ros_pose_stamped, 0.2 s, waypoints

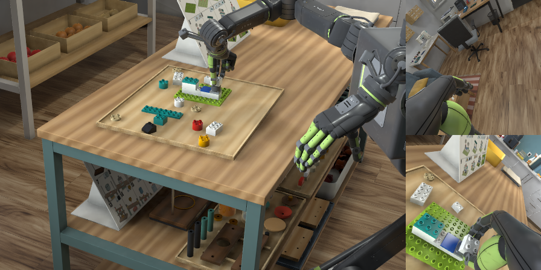R 385 -495 80, 0 -2 -100, -52 -86 1, 26, tips 15 27 124, 24 67 125, 6 67 125, -10 43 56, -22 42 51. L 357 354 293, 0 0 -100, -100 0 0, 96, tips 15 12 123, 21 -106 124, 4 -106 125, -13 -107 122, -28 -104 102. Base. Camera 817 1325 912, -19 -85 -49, -98 19 4
right_pose: {position: {x: 0.3852, y: -0.4954, z: 0.0799}, orientation: {x: 0.963, y: -0.268, z: 0.004, w: 0.008}}
right_gripper: {position: 0.0256}
right_thumb: {thumb_x: 0.0149, thumb_y: 0.0265, thumb_z: 0.1239}
right_index: {index_x: 0.0235, index_y: 0.0670, index_z: 0.1251}
right_middle: {middle_x: 0.0062, middle_y: 0.0673, middle_z: 0.1248}
right_ring: {ring_x: -0.0103, ring_y: 0.0430, ring_z: 0.0556}
right_little: {little_x: -0.0220, little_y: 0.0418, little_z: 0.0508}
left_pose: {position: {x: 0.3570, y: 0.3544, z: 0.2933}, orientation: {x: 0.708, y: -0.706, z: 0.001, w: 0.001}}
left_gripper: {position: 0.0960}
left_thumb: {thumb_x: 0.0150, thumb_y: 0.0120, thumb_z: 0.1231}
left_index: {index_x: 0.0211, index_y: -0.1056, index_z: 0.1242}
left_middle: {middle_x: 0.0040, middle_y: -0.1062, middle_z: 0.1253}
left_ring: {ring_x: -0.0126, ring_y: -0.1069, ring_z: 0.1215}
left_little: {little_x: -0.0282, little_y: -0.1044, little_z: 0.1022}
base: {forward: 0.0000, left: 0.0000, turn_left: 0.000}

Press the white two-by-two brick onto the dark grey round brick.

right_pose: {position: {x: 0.3844, y: -0.4946, z: 0.0712}, orientation: {x: 0.963, y: -0.268, z: 0.003, w: 0.008}}
right_gripper: {position: 0.0110}
right_thumb: {thumb_x: 0.0175, thumb_y: 0.0556, thumb_z: 0.1138}
right_index: {index_x: 0.0216, index_y: 0.0518, index_z: 0.1203}
right_middle: {middle_x: 0.0053, middle_y: 0.0540, middle_z: 0.1189}
right_ring: {ring_x: -0.0107, ring_y: 0.0425, ring_z: 0.0559}
right_little: {little_x: -0.0216, little_y: 0.0418, little_z: 0.0508}
left_pose: {position: {x: 0.3565, y: 0.3549, z: 0.2933}, orientation: {x: 0.708, y: -0.706, z: 0.001, w: 0.001}}
